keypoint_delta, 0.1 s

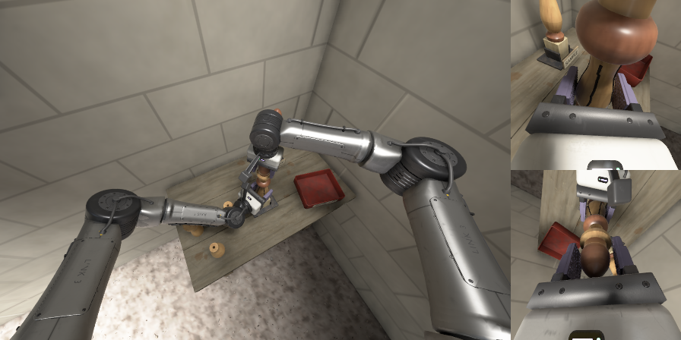R 29 470 298, 0 100 0, -92 0 38, 51. L 33 629 303, 67 17 72, 73 0 -68, 55. Base. Head -4 58. Camera 1496, 0 85 53, 100 0 0

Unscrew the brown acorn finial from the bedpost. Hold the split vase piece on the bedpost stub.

R500500501457500505544500493 L499500501493500506508500493 B500500500
